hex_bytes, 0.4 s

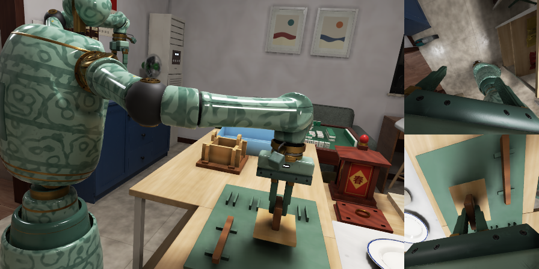R 194 299 572, 1 100 -1, -96 1 28, 15. L -409 61 1472, 0 100 0, 64 0 -77, 110. Base. Camera 392, 2 25 97, 100 -9 0

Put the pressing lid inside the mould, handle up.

3F19D26B17FC803811FF8800800800800800800000800800800
